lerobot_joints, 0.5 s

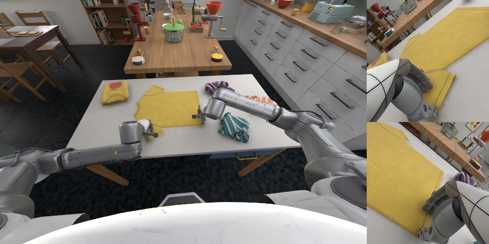R joints 43 48 -52 110 -150 77 -116, 586 -157 817, 1 0 -100, 100 -1 1, 35, tips 14 24 134, 25 76 136, 6 76 135, -11 77 131. L joints 35 50 -72 132 10 -86 86, 501 151 817, 1 -1 -100, -100 1 -1, 36, tips 14 -25 134, 25 -77 135, 6 -77 135, -11 -78 131. Torso joints 721. Base. Camera 127 -6 1412, 60 -5 -80, -9 -100 0
{"right_j1.pos": 43.3, "right_j2.pos": 48.3, "right_j3.pos": -51.5, "right_j4.pos": 109.9, "right_j5.pos": -149.7, "right_j6.pos": 76.9, "right_j7.pos": -116.2, "right_grip.pos": 34, "right_thumb_x.pos": 14.3, "right_thumb_y.pos": 24.4, "right_thumb_z.pos": 134.0, "right_index_x.pos": 24.9, "right_index_y.pos": 75.7, "right_index_z.pos": 135.6, "right_middle_x.pos": 6.3, "right_middle_y.pos": 76.1, "right_middle_z.pos": 135.1, "right_ring_x.pos": -11.2, "right_ring_y.pos": 77.4, "right_ring_z.pos": 131.4, "left_j1.pos": 35.3, "left_j2.pos": 50.0, "left_j3.pos": -71.8, "left_j4.pos": 131.8, "left_j5.pos": 9.9, "left_j6.pos": -85.6, "left_j7.pos": 86.5, "left_grip.pos": 35, "left_thumb_x.pos": 14.3, "left_thumb_y.pos": -24.5, "left_thumb_z.pos": 134.3, "left_index_x.pos": 24.7, "left_index_y.pos": -76.7, "left_index_z.pos": 135.5, "left_middle_x.pos": 6.4, "left_middle_y.pos": -76.9, "left_middle_z.pos": 135.0, "left_ring_x.pos": -11.2, "left_ring_y.pos": -77.6, "left_ring_z.pos": 131.3, "t1.pos": 721.2, "forward.pos": 0.0, "left.pos": 0.0, "turn_left.pos": 0.0}

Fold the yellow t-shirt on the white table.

{"right_j1.pos": 43.3, "right_j2.pos": 48.3, "right_j3.pos": -51.6, "right_j4.pos": 109.7, "right_j5.pos": -149.5, "right_j6.pos": 76.8, "right_j7.pos": -116.3, "right_grip.pos": 0, "right_thumb_x.pos": 17.8, "right_thumb_y.pos": 55.3, "right_thumb_z.pos": 124.8, "right_index_x.pos": 22.8, "right_index_y.pos": 57.4, "right_index_z.pos": 131.2, "right_middle_x.pos": 6.3, "right_middle_y.pos": 66.9, "right_middle_z.pos": 132.9, "right_ring_x.pos": -11.2, "right_ring_y.pos": 69.6, "right_ring_z.pos": 131.4, "left_j1.pos": 35.3, "left_j2.pos": 49.9, "left_j3.pos": -71.9, "left_j4.pos": 131.8, "left_j5.pos": 9.9, "left_j6.pos": -85.7, "left_j7.pos": 86.5, "left_grip.pos": 5, "left_thumb_x.pos": 16.7, "left_thumb_y.pos": -47.2, "left_thumb_z.pos": 129.5, "left_index_x.pos": 23.8, "left_index_y.pos": -64.4, "left_index_z.pos": 133.4, "left_middle_x.pos": 6.4, "left_middle_y.pos": -70.2, "left_middle_z.pos": 133.7, "left_ring_x.pos": -11.2, "left_ring_y.pos": -69.8, "left_ring_z.pos": 131.3, "t1.pos": 720.7, "forward.pos": -0.1, "left.pos": -0.1, "turn_left.pos": 0.0}
